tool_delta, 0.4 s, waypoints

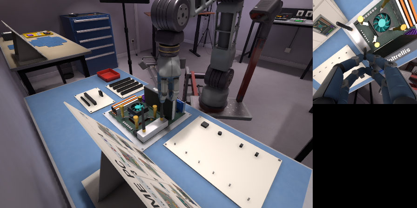R 35 296 451, 0 100 -1, -17 1 99, 2, tips 18 -8 147, 18 9 147, -18 5 145, -18 -5 145. Base. Camera 439, 0 59 81, 100 1 0

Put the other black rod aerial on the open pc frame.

R505489500500500580498t500514494i500480490m500485492r500516492 B500500500
